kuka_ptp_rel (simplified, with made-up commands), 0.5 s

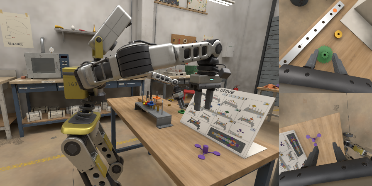R joints 110 51 -99 80 -79 99 -83, 500 -322 246, 0 0 -100, -93 -37 0, 43. L joints 88 33 -110 47 -62 52 -33, 653 278 53, 33 -26 -91, -62 -79 0, 42. Torso joints 404. Base. Camera 232 -822 407, 5 97 -22, 100 -5 2

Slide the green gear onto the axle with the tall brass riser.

L: PTP_REL {A1 -3.12, A2 -1.33, A3 0.77, A4 -2.83, A5 0.51, A6 -1.51, A7 -2.04}
